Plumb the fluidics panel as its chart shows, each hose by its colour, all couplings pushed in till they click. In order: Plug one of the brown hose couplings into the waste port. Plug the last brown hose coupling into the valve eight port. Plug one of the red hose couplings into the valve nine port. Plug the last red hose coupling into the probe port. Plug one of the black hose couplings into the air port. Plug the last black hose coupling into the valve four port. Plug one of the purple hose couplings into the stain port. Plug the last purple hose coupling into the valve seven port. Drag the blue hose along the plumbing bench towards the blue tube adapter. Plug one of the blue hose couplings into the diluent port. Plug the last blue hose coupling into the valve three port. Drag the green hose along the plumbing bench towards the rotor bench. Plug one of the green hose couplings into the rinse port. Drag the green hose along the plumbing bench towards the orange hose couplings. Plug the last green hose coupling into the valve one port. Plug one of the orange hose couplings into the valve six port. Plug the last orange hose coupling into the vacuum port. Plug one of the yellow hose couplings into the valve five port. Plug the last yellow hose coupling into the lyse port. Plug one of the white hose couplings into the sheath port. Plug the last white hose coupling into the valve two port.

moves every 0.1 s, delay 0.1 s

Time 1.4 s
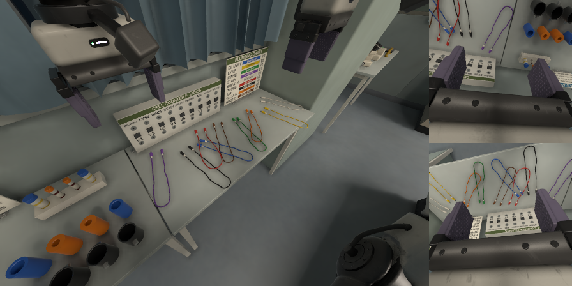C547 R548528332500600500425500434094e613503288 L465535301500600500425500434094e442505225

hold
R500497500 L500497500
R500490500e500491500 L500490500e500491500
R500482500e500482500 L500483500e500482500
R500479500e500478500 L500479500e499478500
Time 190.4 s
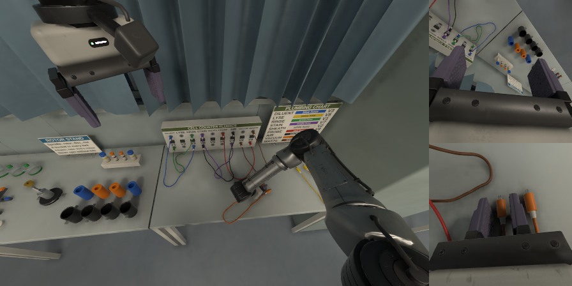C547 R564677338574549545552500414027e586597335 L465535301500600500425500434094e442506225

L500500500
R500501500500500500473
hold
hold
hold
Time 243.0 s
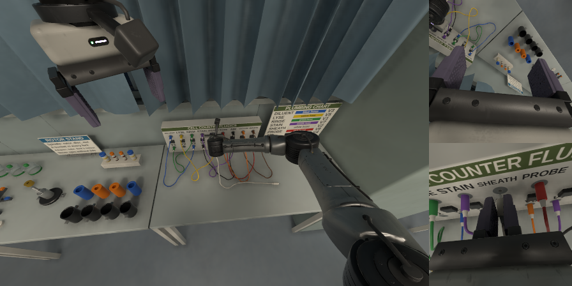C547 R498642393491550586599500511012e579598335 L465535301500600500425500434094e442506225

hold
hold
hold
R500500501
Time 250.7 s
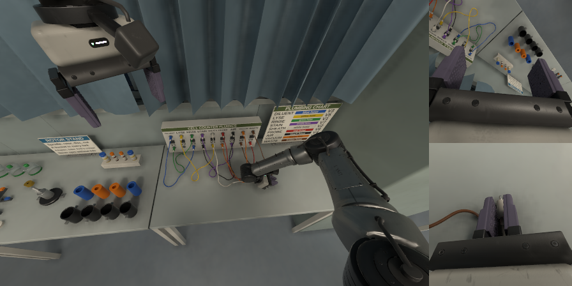C547 R581677342587550501501500400012e598595331 L465535301500600500425500434094e442506225

R484472505500496500500e499486504
R469471511500491500500
R456474514500487500500e473489512
R451477515500485500500e466488513
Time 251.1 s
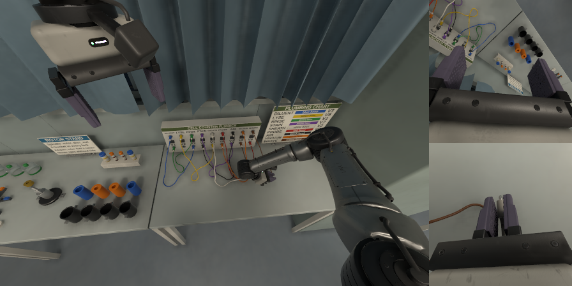C547 R572666345586550508510500400012e593590334 L465535301500600500425500434094e442506225

R451479516500485500500e464487512
R451479517500485500500e460484511
R450479517500484500500e460484509
R449479517500484500500e461484507
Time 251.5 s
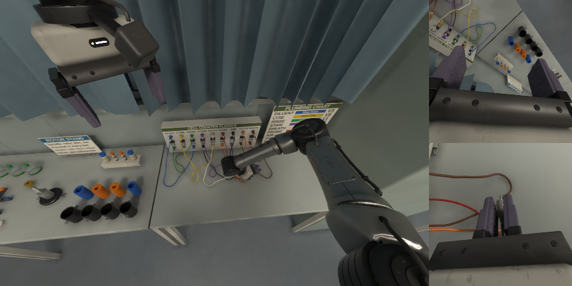C547 R551657351582550528532500405012e577584339 L465535301500600500425500434094e442506225

R450480516500485500500
R450479516500485500500
R450479516500484500500
R449479516500484501500
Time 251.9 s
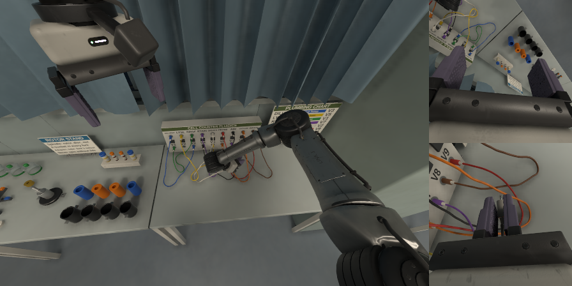C547 R529647358574550545553499415012e561579340 L465534301500600500425500434094e442506225

R449479516500484501500
R449480516500484500500
R448484516500484500500e465488495
R447488516500484500500
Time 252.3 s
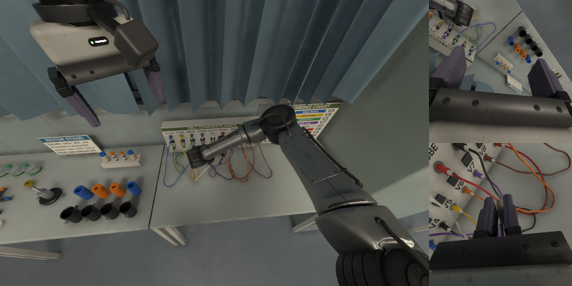C547 R507639365561551561571499430012e548574338 L465535301500600500425500434094e442505225

R445492517501484501500
R445497517500484501500
R445499516500484500500
R445500516500484500500
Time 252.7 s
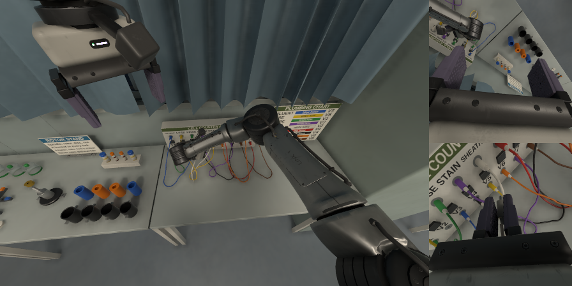C547 R484636372545551573585500448012e532574334 L465535301500600500425500434094e442506225

R444501516500484501500
R444501516500484501500
R447506515500483501500
R452515513500482501500
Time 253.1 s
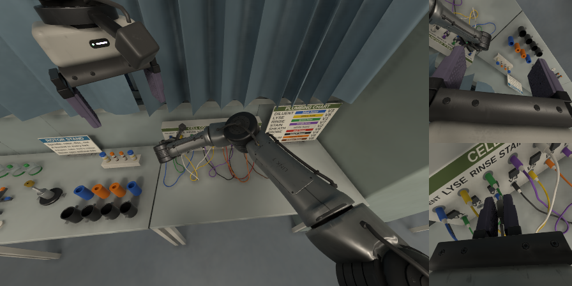C547 R459636378527551582595500469012e518578327 L465535301500600500425500434094e442506225

R463529510500482500500
R478544505500482500500
R492553502500483501500
R500556501500484501500
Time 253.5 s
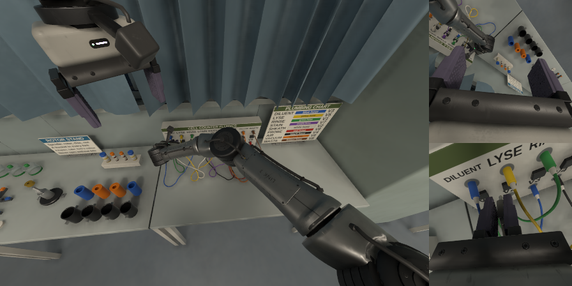C547 R446650381505551586600500494012e513590322 L465535301500600500425500434094e442506225

R509547502500487500500
R520529503499492500500
R523513509
R516505518500499501500
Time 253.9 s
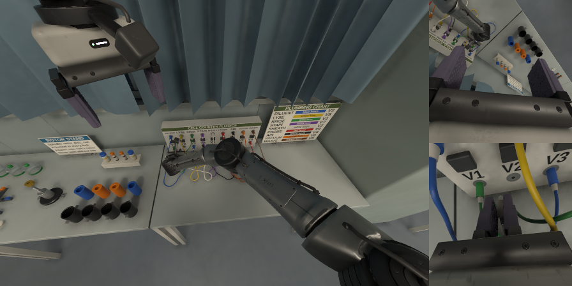C547 R450665383491551586599500510012e520596325 L465535301500600500425500434094e442506225

R506502516
R501501508500500500500
hold
hold
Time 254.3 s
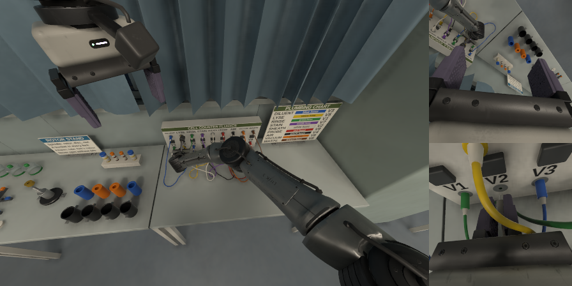C547 R453666388491551586599500511012e521597325 L465535301500600500425500434094e442506225

hold
R500500504
R500500507
R500500506
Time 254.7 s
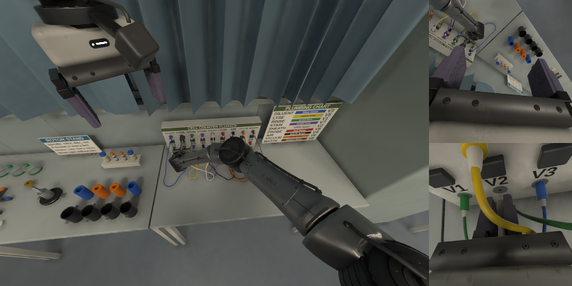C547 R453666389491551586599500511012e520597325 L465535301500600500425500434094e442506225

hold
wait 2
R500499502
R500499504
R500499506
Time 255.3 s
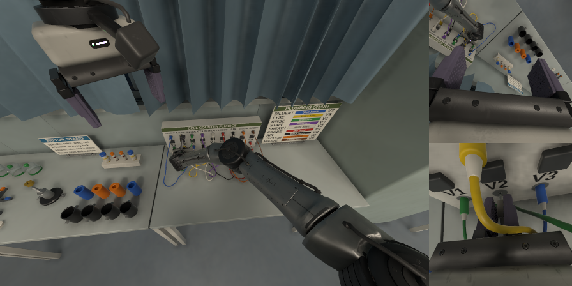C547 R453666390491551586599500511012e520598324 L465535301500600500425500434094e442506225

R499499508
R499498512501500499500
R499496517
R499494522502500500500
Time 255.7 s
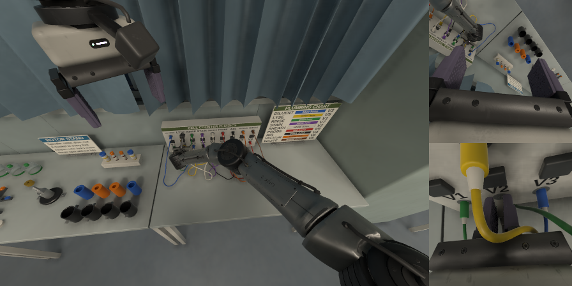C548 R452666392491551586599500510012e518599323 L465535301500600500425500434094e442505225

R499492527503500501500
hold
R499491523
R500494514503499501500
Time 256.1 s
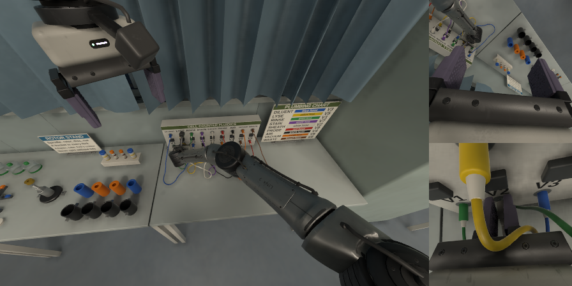C548 R452667393492552585599499510012e517599323 L465535301500600499425500434094e441505226

R501496506502499501500
R501497504501500500500
hold
hold
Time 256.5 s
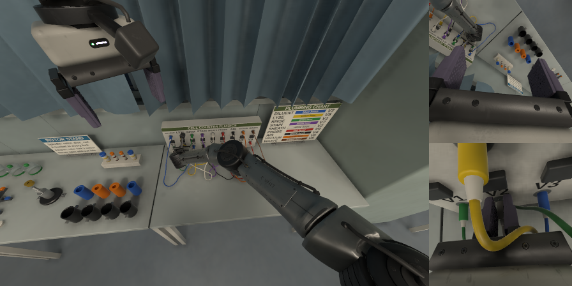C547 R453667392491552585599500511012e519599323 L465535301500600500425500434094e442506225

hold
R500497504501500500510
R500497504501500500508
hold
hold
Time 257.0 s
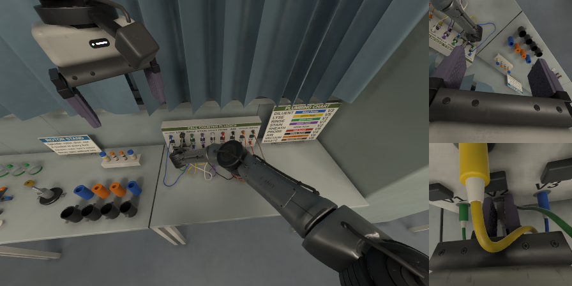C547 R452666393491552585599500510022e519599323 L465535301500600500425500434094e442506225

R501501499
R501502495502500500500
R501503491504500501500
R501504489504500501500
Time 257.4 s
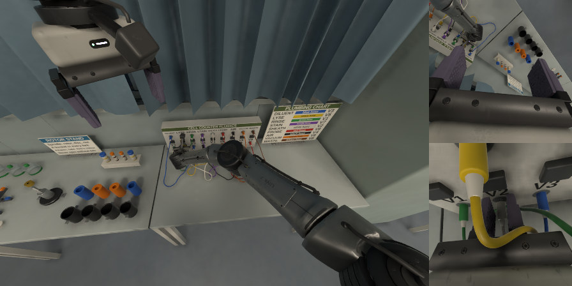C547 R453667391491549587599500510020e519599323 L465535301500600500425500434094e442506225

R502504489504500500500
R501502493
hold
hold
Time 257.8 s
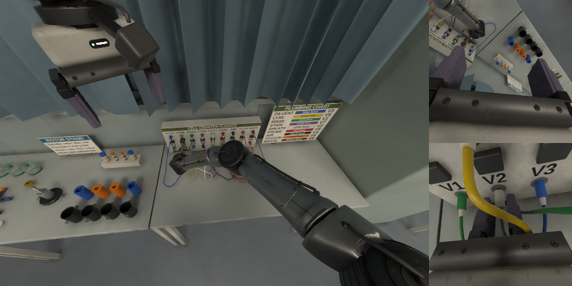C547 R453668388491545589599500510020e520600324 L465535301500600500425500434094e442506225

R500500500500500500480
hold
hold
hold
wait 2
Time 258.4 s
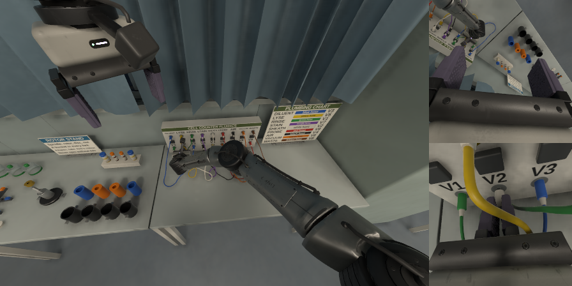C547 R453668388491545589599500510006e520600324 L465535301500600500425500434094e442506225

hold
R499499500
R499497502
R498495508
R498493516500500501500
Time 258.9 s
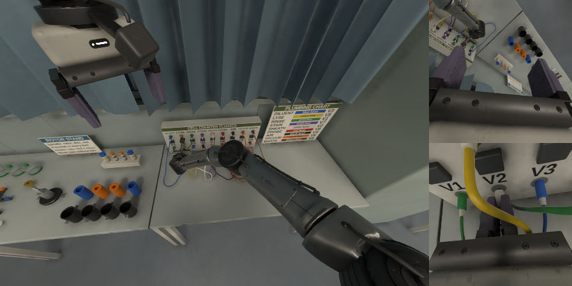C547 R453668388491546588599500510006e519599324 L465535301500600500425500434094e442506225

R497491523
R498489529
R499488531
hold
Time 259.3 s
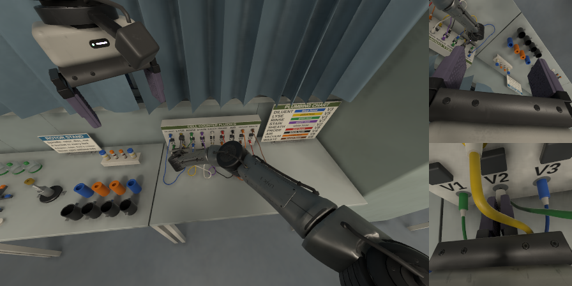C548 R452667390491549587599500510006e518599324 L465535301500600499425500434094e441505226

hold
R500489528
R501493518
R502497507
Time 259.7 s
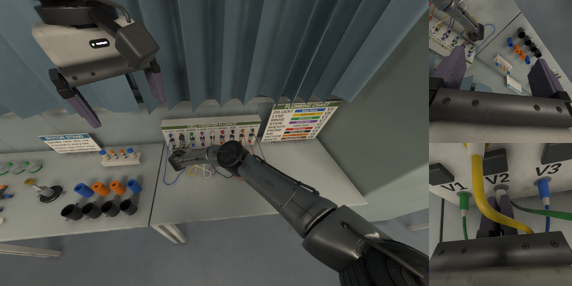C548 R452667389491549587599500510006e519599324 L465535301500600500425500434094e442505226

R502498505
hold
R501499505
hold
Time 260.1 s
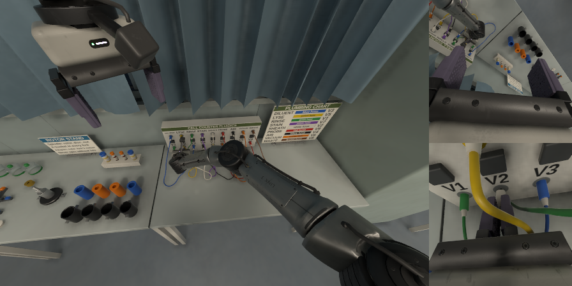C547 R453667388491546588599501510006e520600324 L465535301500600500425500434094e442506225

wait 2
R501499507
R500496516
R499493526
R500492528
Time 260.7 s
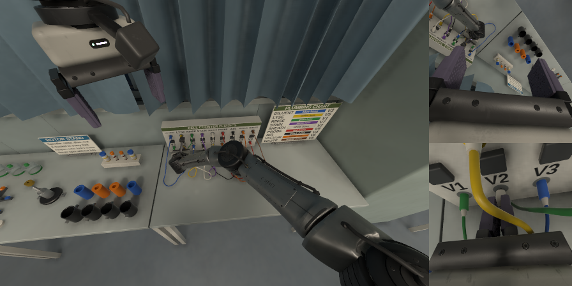C548 R452668389491547588599500510006e518600323 L465535301500600500425500434094e441505226

hold
hold
hold
R501495517
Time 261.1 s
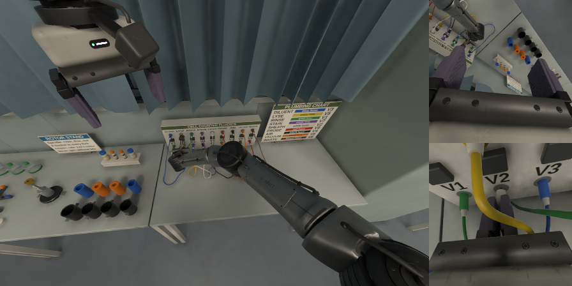C548 R452668389491549587599500510006e519599324 L465535301500600499425500434094e441505226

R502498509
R501496516
R500494525
R500493528
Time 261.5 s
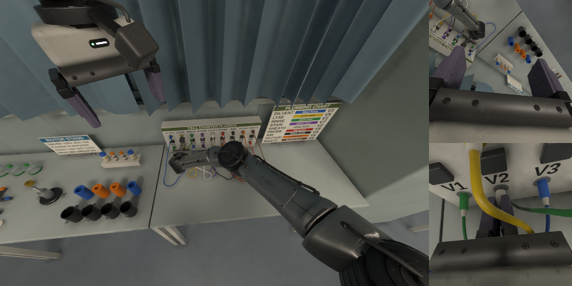C548 R452668389491548588599500510006e519600323 L465535301500600500425500434094e441505226

R500493528
hold
hold
R501493517
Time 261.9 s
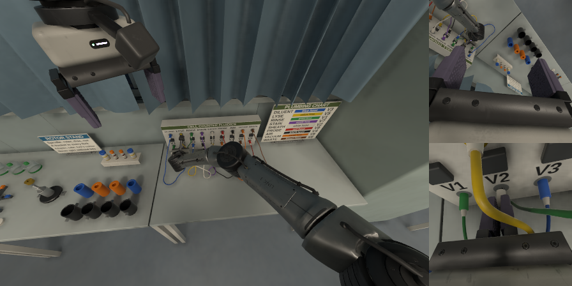C548 R452668389491548587600500510006e518600324 L465535301500600499425500434094e441505226

R502492509
R501490516
R500489525
R499490527
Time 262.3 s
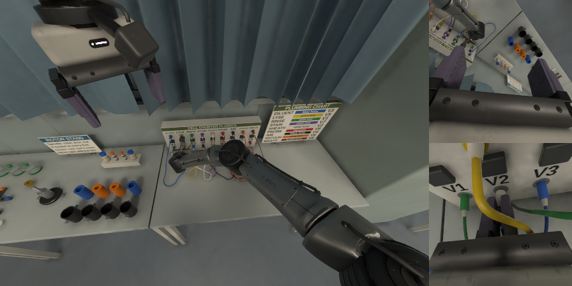C548 R452667389491548587599500510006e519599324 L465535301500600500425500434094e442505226

hold
R500489527
hold
R501490526
